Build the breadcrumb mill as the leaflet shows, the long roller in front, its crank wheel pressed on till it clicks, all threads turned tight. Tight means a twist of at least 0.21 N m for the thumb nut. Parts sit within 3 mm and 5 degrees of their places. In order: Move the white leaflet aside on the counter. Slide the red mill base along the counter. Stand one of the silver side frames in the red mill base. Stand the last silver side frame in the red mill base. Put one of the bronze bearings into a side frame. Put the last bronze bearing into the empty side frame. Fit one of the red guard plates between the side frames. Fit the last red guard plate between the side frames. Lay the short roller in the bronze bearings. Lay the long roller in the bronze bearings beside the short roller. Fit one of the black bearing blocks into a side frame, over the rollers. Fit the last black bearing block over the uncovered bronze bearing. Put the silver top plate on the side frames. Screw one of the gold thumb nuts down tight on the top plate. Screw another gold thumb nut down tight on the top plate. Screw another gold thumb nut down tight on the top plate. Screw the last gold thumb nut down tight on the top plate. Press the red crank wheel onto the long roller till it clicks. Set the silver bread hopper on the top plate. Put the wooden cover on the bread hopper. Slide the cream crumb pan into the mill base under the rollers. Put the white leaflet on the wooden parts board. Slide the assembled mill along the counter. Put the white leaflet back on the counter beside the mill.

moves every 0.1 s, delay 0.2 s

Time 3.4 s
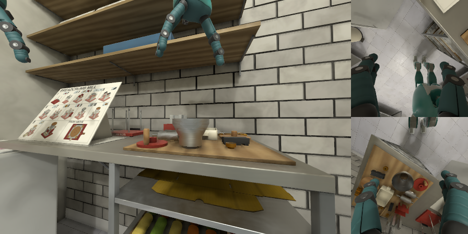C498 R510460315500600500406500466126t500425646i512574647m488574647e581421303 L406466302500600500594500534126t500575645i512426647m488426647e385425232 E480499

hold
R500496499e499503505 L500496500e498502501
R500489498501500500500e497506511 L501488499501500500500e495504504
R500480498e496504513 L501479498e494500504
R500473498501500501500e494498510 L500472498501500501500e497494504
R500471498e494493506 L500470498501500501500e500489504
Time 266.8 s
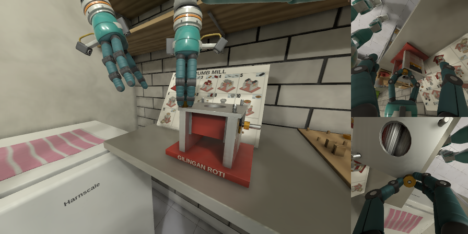C514 R505504324497600501460500408018t500480645i512514646m488516646e579451306 L476495326543591500500500600126t500575646i512426646m488426647e417455261 E480514

R501500500499558500500
R501500500499559501500
R501500500500555500500
R501500500500535500500
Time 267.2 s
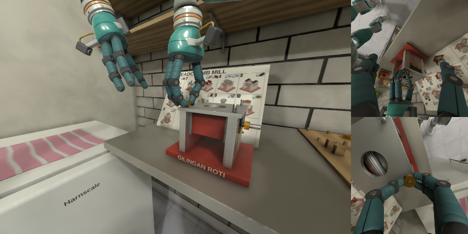C514 R505504323497600501404497471018t500481645i512515646m488517646e579449305 L476495326543591500500500600126t500575646i512426646m488426647e417455261 E480514

hold
R501500500500502500500
hold
hold
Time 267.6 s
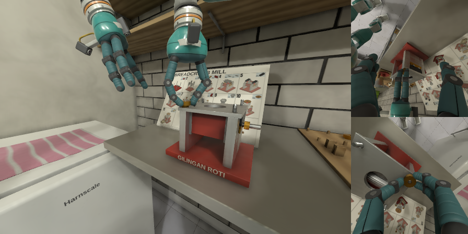C514 R505504323497600501400497491018t500481645i512515646m488517646e579448305 L476495326543591500500500600126t500575646i512426646m488426647e417455261 E480514

R501500500500498500500t500509497i500493498m500491498
R501499500500495500500t500503499i500498499m500497499
R501498500500489500500t500499500i500501500m500501500
R500498500500481500500t500498500i500502500m500502500
R500498500501466500500t500497500i500502500m500503500e499500500
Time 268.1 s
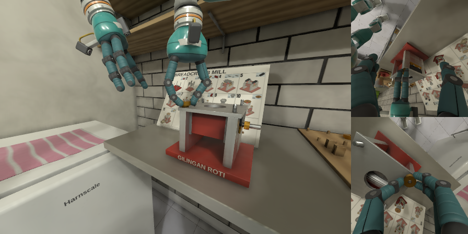C514 R505504323497600501401497486019t500480645i512516647m488518647e579448305 L476495326543591500500500600126t500575646i512426646m488426647e417455261 E480514

R500499500501452500500t500496500i500503500m500504500
R500499500500445500500t500494500i500507500m500505500
R500501500500444499500t500497500i500506499
R499500500501444499500
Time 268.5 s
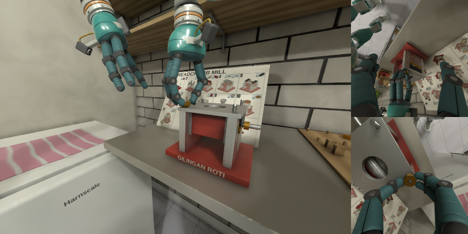C514 R505504323496600501430498428028t500476645i512520647m488522647e579450305 L476496326542591500500500600126t500575646i512426646m488426647e417455261 E480514

R499500500501443500500i500502500
R500500500500443500500
R500500500500444500500e500503501
R500500500501444500500
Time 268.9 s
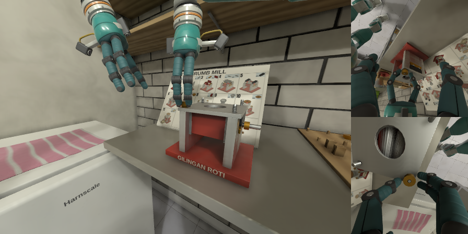C514 R505504324497600501507501400033t500474645i512525647m488524647e579453306 L476496326542591500500500600126t500575646i512426646m488426647e417455261 E480514

R500500500501444500500
R500500500501444499500
R500500500501444500500
R500501500500443500500
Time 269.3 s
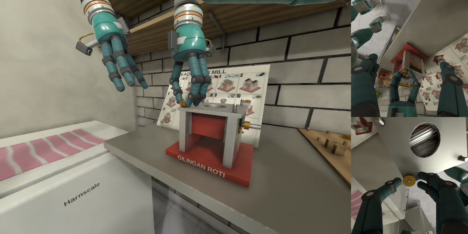C514 R505504324497600501578503437033t500474645i512525647m488524647e579454306 L476495326542591500500500600126t500575646i512426646m488426647e417454261 E480514

R500500500500443499500
R500500500501444499500e499501500
R500500500501444500500
R500500500500444500500
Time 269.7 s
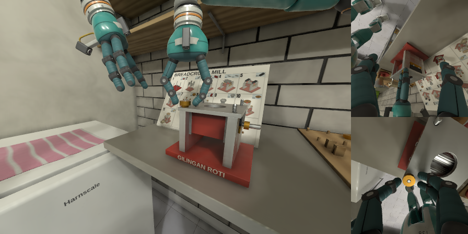C514 R505504324497600501599503516033t500474645i512525647m488524647e579456307 L476495326542591500500500600126t500575646i512426646m488426647e417455261 E480514

R500501499500444500500
R500500500500444500500
R500499500501444500500
R499501500501443500500
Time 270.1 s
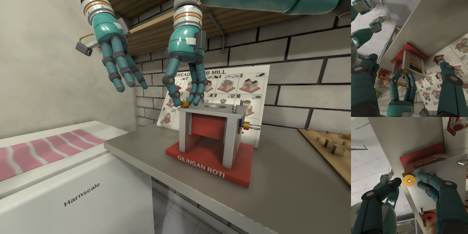C514 R505504323497600501556501583033t500474645i512525647m488524647e579459307 L476496326542591500500500600126t500575646i512426646m488426647e417455261 E480514

R499501500501447500500
R500501500500467499500
R500500500500488499500
R500500500500498500500
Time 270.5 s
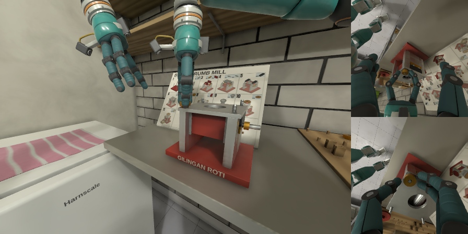C514 R505504323497600501489498599033t500474645i512525647m488524647e578461307 L476496326542591500500500600126t500575646i512426646m488426647e417455261 E480514

hold
Rt500504500i500495500m500495500
R500501500500502500500t500505500m500494500
R500502500500503500500t500505500i500494500m500494500
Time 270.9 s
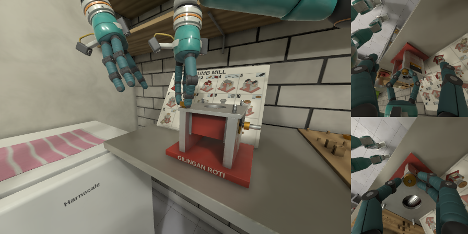C514 R505504323497600501487498599033t500474645i512525647m488524647e578461307 L476496326542591500500500600126t500575646i512426646m488426647e417455261 E480514

R500501500500503500500t500505500i500494500m500494500
R500500500500504500500t500505500i500495500m500494500
R500500500500504500500t500499500i500494500m500498499
R500500500500504500500t500501500i500499500m500497499
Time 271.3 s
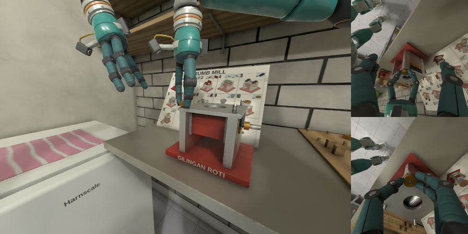C514 R505505323497600501491498600021t500480646i512518647m488518647e578461307 L476496326542591500500500600126t500575646i512426646m488426647e417455261 E480514

R500500500500503500500t500513495i500491496m500489495
R500500500500504500500t500524489i500484492m500481492e501496500
R500500500500510500500t500524489i500483493
R500499500500518500500t500522490
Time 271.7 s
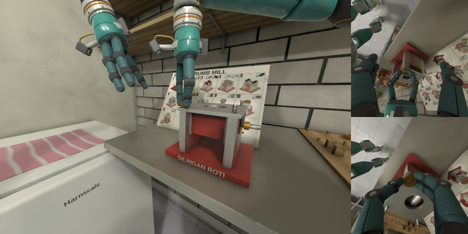C514 R505505323497600501497499600017t500481645i512515646m488516646e578460307 L476495326542591500500500600126t500575646i512426646m488426647e417455261 E480514

R500499500500532500500i500485494
R500499500499544501500
R500499500499550501500
R501499500500552500500
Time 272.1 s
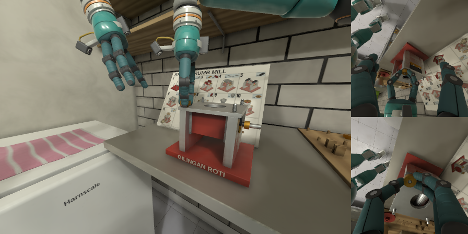C514 R505504323497600501532500595016t500482645i512515646m488515646e579459307 L476495326542591500500500600126t500575646i512426646m488426647e417454261 E480514

R501499500500553500500
R501499500499552500500t500523489i500483493m500482493
R501499500499552500500t500526487i500481492m500480492e501493498
R501499500500552500500t500529485i500479491m500478491
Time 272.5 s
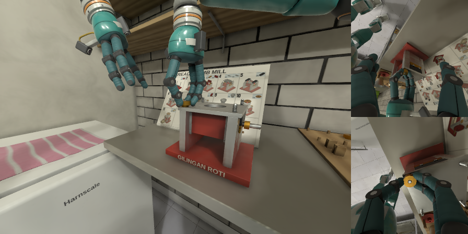C514 R505505323497600501593503538016t500482645i512515646m488515646e579458307 L476495326543591500500500600126t500575646i512426646m488426647e417454261 E480514

R501499500500552500500t500530484i500478490m500477490
R501499500499552501500
R501499500499552501500
R501499499500552500500
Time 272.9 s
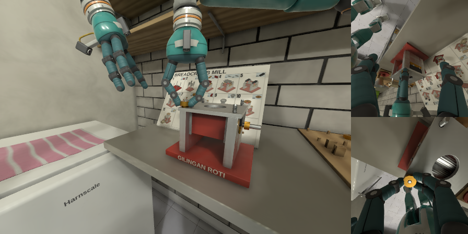C514 R505505324497600501593503463015t500482645i512514646m488515646e579456307 L476496326543591500500500600126t500575646i512426646m488426647e417455261 E480514

R501499499500552500500
R501499499500550500500e501492498
R501499499499542500500
R501499499499533500500
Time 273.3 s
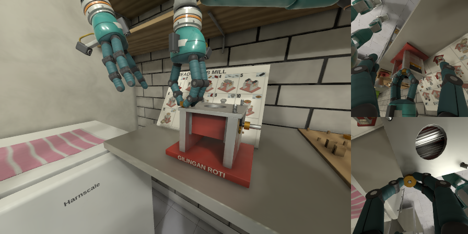C514 R505505324497600501550503413015t500482645i512514646m488515646e579454306 L476495326543591500500500600126t500575646i512426646m488426647e417455261 E480514

R501499499500527500500
R501499499500526500500
R501499499500527500500
R501499499500527500500
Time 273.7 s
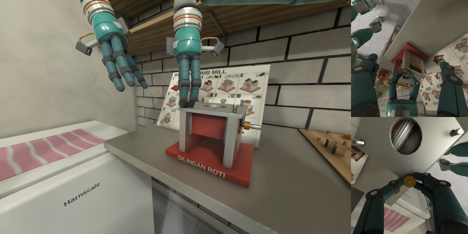C514 R505505324497600501499501400015t500482645i512514646m488515646e579452306 L476495326543591500500500600126t500575646i512426646m488426647e417455261 E480514

R501499499500526500500
R501499499500526500500
R501499499500527500500
R500499499500526500500
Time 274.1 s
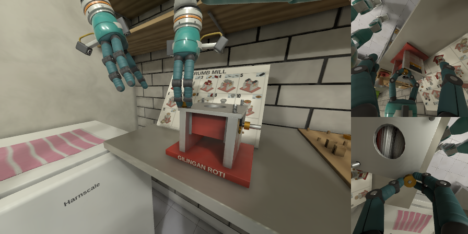C514 R505505324497600501465500406015t500482645i512514646m488515646e579451305 L476495326543591500500500600126t500575646i512426646m488426647e417455261 E480514

R500499499500519500500
R500499499500513500500
R500500500500498500500
R500500500500493500500
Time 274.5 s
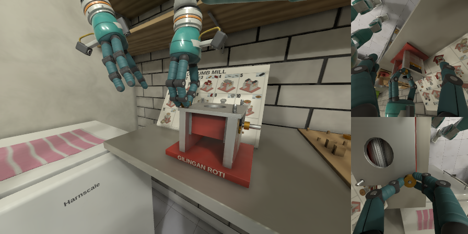C514 R505505324497600501438499422015t500482645i512514646m488515647e579451305 L476495326542591500500500600126t500575646i512426646m488426647e417455261 E480514

hold
hold
hold
R500499499500507500500t500531483m500476489
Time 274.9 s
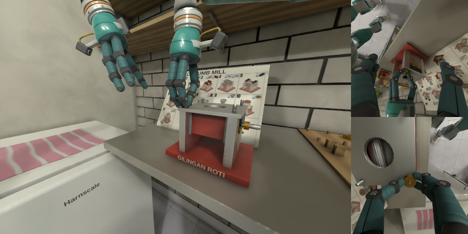C514 R505505324497600501441499419015t500482645i512514646m488515647e579451305 L476495326542591500500500600126t500575646i512426646m488426647e417455261 E480514

R499498499500513499500t500531482i500478489
R499498499500510499500m500475488
hold
hold
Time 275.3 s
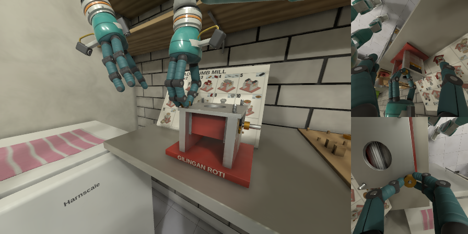C514 R505505323498600501432499426015t500482645i512514646m488515647e578451305 L476495326542591500500500600126t500575646i512426646m488426647e417455261 E480514

hold
Rt500517493i500489496m500487495
Rt500499500i500499500m500499500
Rt500499500i500501500m500501500
Rt500498500i500503500m500502500
Rt500498500i500504500m500503500
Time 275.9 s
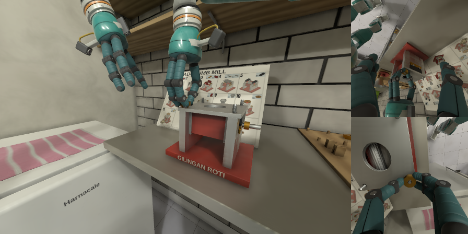C514 R505505323498600501432499427019t500479645i512514646m488517647e578451305 L476495326542591500500500600126t500575646i512426646m488426647e417455261 E480514

Rt500493500i500510500m500510500
Rt500490500i500513500m500510500
Rt500493500i500509500
Rt500498500
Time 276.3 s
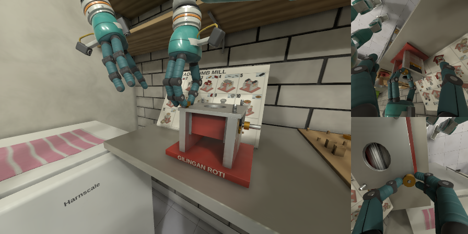C514 R505504323498600501432499427033t500473646i512523646m488524647e578451305 L476496326542591500500500600126t500575646i512426646m488426647e417455261 E480514

hold
R501495500
R503486500500501500500t500501500
R514482502500504501500
R531486504500508501500
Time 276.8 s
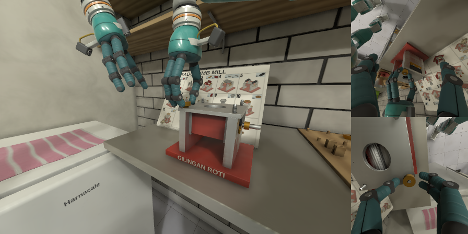C514 R506502323498600501431499427040t500471646i512528646m488528647e579449305 L476496326543591500500500600126t500575646i512426646m488426647e417455261 E480514

R547492505500512501500
R556495506500515501500
R560496506501518501500
R561497506501520501500
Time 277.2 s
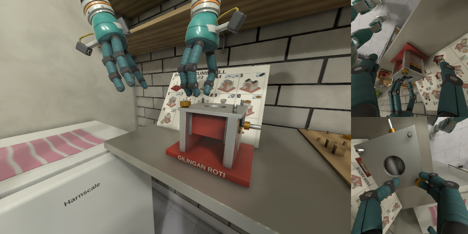C514 R523497325496600502420498439039t500471646i512528646m488528647e595448299 L476496326543590500500500600126t500575646i512426646m488426647e417455261 E480514

R560499506501521500500
R560502506501522500500
R560505506501523500500
R560506507502524500500
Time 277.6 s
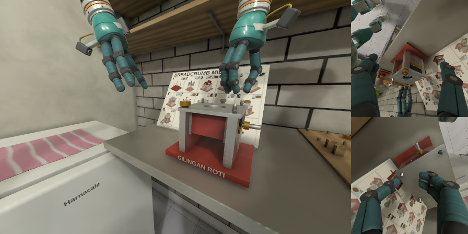C514 R550497328496600505406498467039t500471646i512528646m488528647e614448286 L476495326543590500500500600126t500575646i512426646m488426647e417455261 E480514

R560508506502525500500
R559509506502525500500
R559509506501525500500
R559510507502525500500
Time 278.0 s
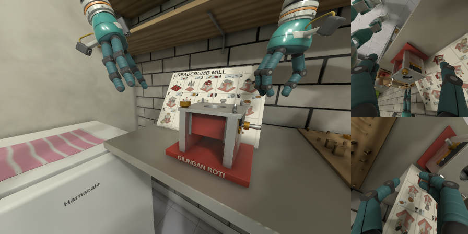C514 R572500331497600508400497498039t500471646i512528646m488528647e627448271 L476495326543590500500500600126t500575646i512426646m488426647e417455261 E480514

R559511506502526499500
R559511506502526499500
R559512506501525499500
R559512506501524498500
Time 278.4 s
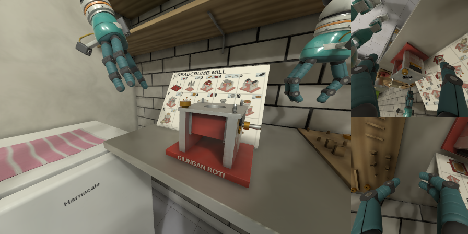C514 R601505334501599511408497540039t500471646i512528646m488528647e632447260 L476495326543590500500500600126t500575646i512426646m488426647e417455261 E480514

R559512507501524498500
R558513507501524498500
R558513507502523498500
R559513507501521498500
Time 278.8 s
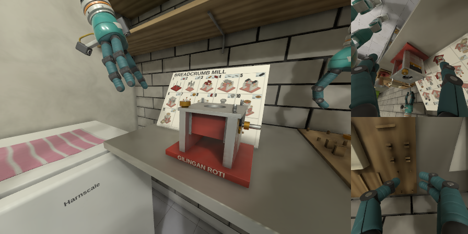C514 R627510337507599510429498570039t500471646i512528646m488528647e633447257 L476495326543591500500500600126t500575646i512426646m488426647e417455261 E480514

R558512506501520498500
R557512507501518497500
R552511506501515498500
R544509506500512498500
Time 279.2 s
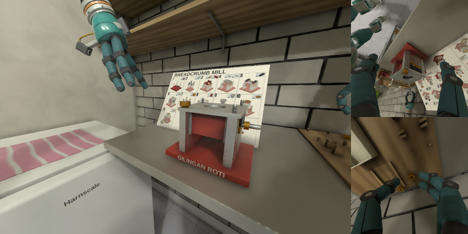C514 R653515339512599509453498588039t500471646i512528646m488528647e633450261 L476495326542591500500500600126t500575646i512426646m488426647e417455261 E480514

R534507505500509498500e492509519
R523506503500506499500e493506514
R513502502501503499500e496502508
R506502501
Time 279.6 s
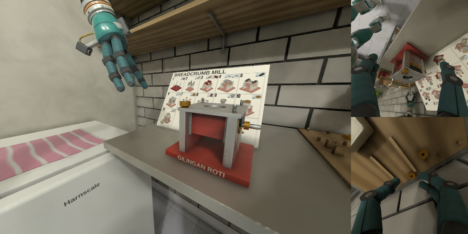C514 R667519341514599507465499594039t500471646i512528646m488528647e630454269 L476495326542591500500500600126t500575646i512426646m488426647e417455261 E480514

hold
hold
hold
hold
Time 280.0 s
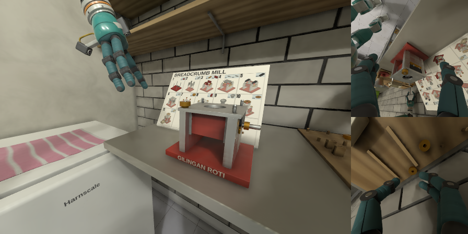C514 R670520341515599507467498594039t500471646i512528646m488528647e629455270 L476496326542591500500500600126t500575646i512426646m488426647e417455261 E480514

hold
hold
R503509504
R506518508
R506526510
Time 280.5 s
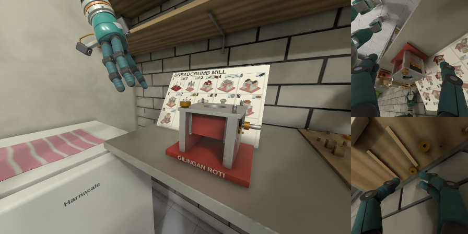C514 R670521342515599507467498594039t500471646i512528646m488528647e629455271 L476495326542591500500500600126t500575646i512426646m488426647e417455261 E480514

R505528508500500499500
R503525505
R501520502
R501516501
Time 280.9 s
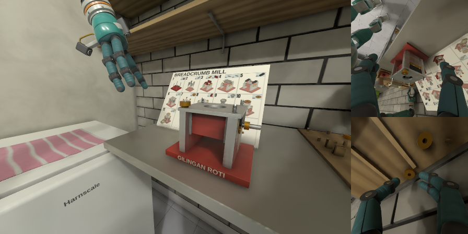C514 R672532345515599507466499594039t500471646i512528646m488527647e626462278 L476496326542591500500500600126t500575646i512426646m488426647e417455261 E480514

R501515501m500500499
R501509501
hold
Rm500502500
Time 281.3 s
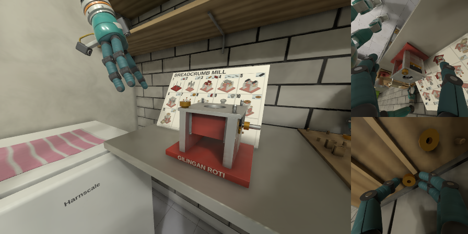C514 R673537345516598508466498594038t500471646i512527646m488526646e626465278 L476495326543590500500500600126t500575646i512426646m488426647e417455261 E480514

Ri500500501m500503500
Rt500504500i500497501m500497501
Rt500505500i500496501m500496501
Rt500505500
Rt500505500i500496500m500494500
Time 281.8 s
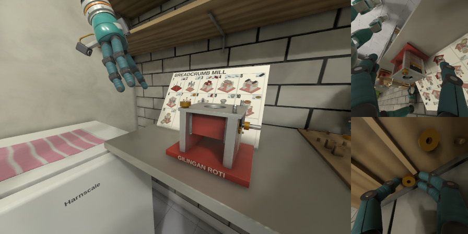C514 R673537346516598508466498594032t500475646i512526646m488523647e626465278 L476496326543590500500500600126t500575646i512426646m488426647e417455261 E480514

Rt500505500i500495500m500494500
Rt500505500m500494500
Rt500505500m500494500
Rt500503500i500496501m500494500
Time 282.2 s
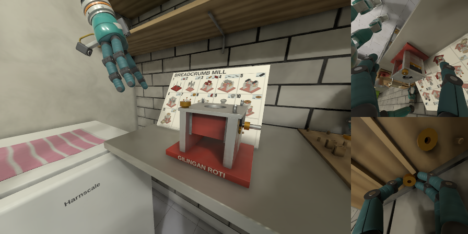C514 R673537346515598508466498594024t500479646i512524646m488518647e626465279 L476496326543590500500500600126t500575646i512426646m488426647e417455261 E480514

Rt500500499i500496500m500499499
Rt500499499i500495500
Ri500495500
Ri500495500
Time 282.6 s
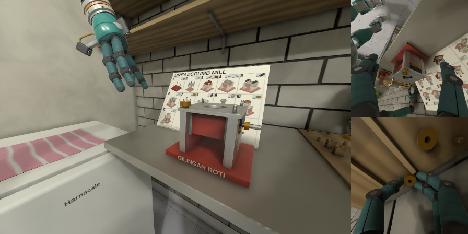C514 R673537346515598508467498594022t500480645i512522647m488516647e626465279 L476496326543591500500500600126t500575646i512426646m488426647e417455261 E480514

Ri500495500
Ri500495500
Ri500495500
Ri500495500
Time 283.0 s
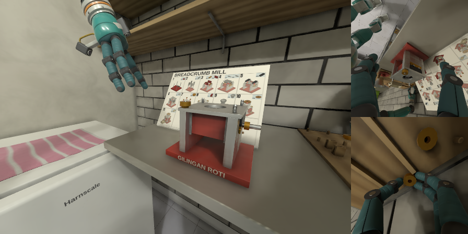C514 R673537346515598508467498594022t500479645i512520647m488516647e626465279 L476496326543591500500500600126t500575646i512426646m488426647e417455261 E480514

R500503498t500499500i500495500
Rt500502499i500498499m500498499
Rt500507498i500495498m500495498
Rt500511496i500492497m500492497
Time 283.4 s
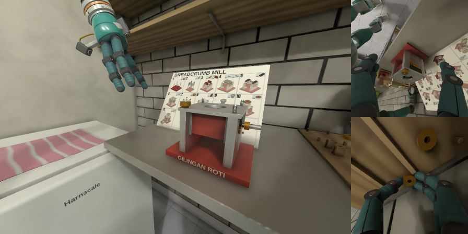C514 R673537346515598508467498594022t500479645i512519647m488516646e626465279 L476496326543591500500500600126t500575646i512426646m488426647e417455261 E480514

R500501499t500510497
R499493499499498499500m500493498
R497485498500495499500i500492498
R489481496500487500500
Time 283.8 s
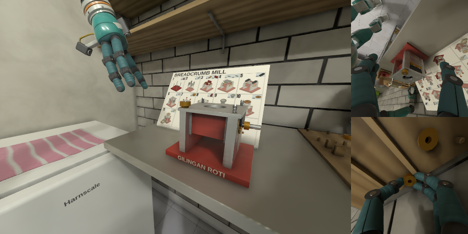C514 R672536345516598507466499594018t500481645i512518646m488515646e626464278 L476496326542591500500500600126t500575646i512426646m488426647e417455261 E480514

R479484493500479501500
R472488492500471501500
R468491491500466500500
R464492490500460501500
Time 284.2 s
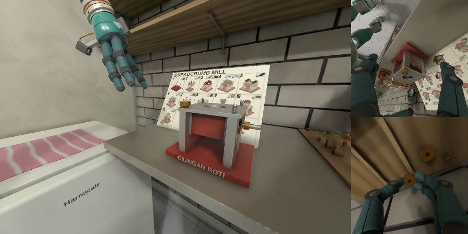C514 R663529343513598513435499576018t500481645i512518646m488514646e631455268 L476495326542591500500500600126t500575646i512426646m488426647e417455261 E480514

R461491489500455501500
R461491488501452501500
R462492489501450502500
R464492490500450502500
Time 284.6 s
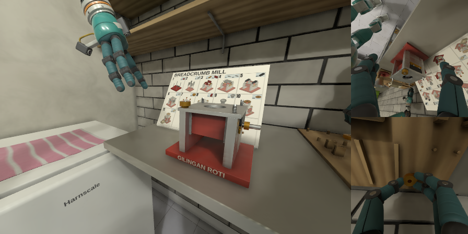C514 R646525338503598519402499519018t500481645i512518646m488514646e634449257 L476495326543591500500500600126t500575646i512426646m488426647e417455261 E480514

R465492491500450501500
R466492492500449501500
R467492492500449501500
R468492492500450501500
